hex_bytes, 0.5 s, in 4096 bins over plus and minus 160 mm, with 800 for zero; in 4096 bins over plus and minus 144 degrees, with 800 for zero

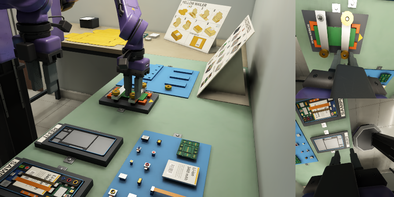R -245 254 540, 0 100 0, -95 0 32, 33. L -36 355 723, 0 100 0, 90 0 -44, 25. Base. Camera 411, 2 46 89, 100 -4 0

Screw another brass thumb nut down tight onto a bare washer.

800800800800800800A5D7FE7FC801800800B1AFFF800800800
